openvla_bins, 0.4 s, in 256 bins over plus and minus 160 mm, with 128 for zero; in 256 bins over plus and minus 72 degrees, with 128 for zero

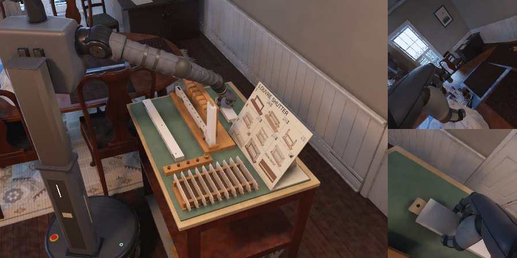R 167 -127 1991, -15 69 71, 93 -15 34, 32, tips 14 14 124, 13 78 125, 7 43 67, -10 40 60, -21 41 54. L -814 -608 1884, 3 51 86, -6 86 -51, 43, tips 15 -7 124, 15 -86 125, 6 -43 74, -10 -40 66, -22 -39 59. Base. Camera 1191, -1 -78 -63

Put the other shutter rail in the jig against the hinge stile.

127 103 109 124 125 124 46 128 128 128 128 128 128 128 128 125 128 129 127 128 129 126 128 128 128 128 128 128 115 128 128 128 128 128 128 128 128 128 128 128 128 128 128 128 128 128 128
